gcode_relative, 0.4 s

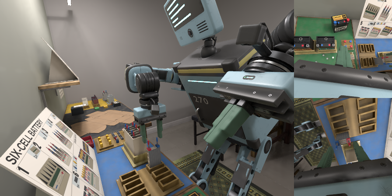R 462 40 145, 0 0 -100, 100 -2 0, 56. L 496 342 284, 69 -17 -70, -24 -97 0, 0. Base. Camera 674 485 408, -41 -88 -22, -89 44 -10

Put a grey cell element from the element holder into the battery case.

T1 G91 G1 X0.1 Y0.2 Z-12.0 A-0.1 B0.1 C-0.6 S55.5
T2 G91 G1 X0.0 Y0.0 Z0.0 A0.0 B0.0 C0.0 S0.5
